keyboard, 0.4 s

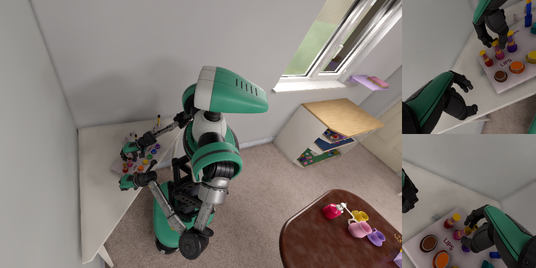R -213 943 639, -2 100 -1, -100 -2 1, 26, tips 15 25 124, 24 66 125, 6 67 126, -10 41 61, -22 40 56. L -166 958 476, 0 100 1, 96 0 -27, 38, tips 15 -21 125, 24 -73 126, 6 -73 126, -10 -40 66, -21 -39 60. Base. Camera 1019, 16 70 70, 97 -23 0

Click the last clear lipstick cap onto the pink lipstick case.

R> r2 z5 thumb 0 -2 0 index 0 2 0 middle 0 3 0 ring 0 0 3 little 1 0 2
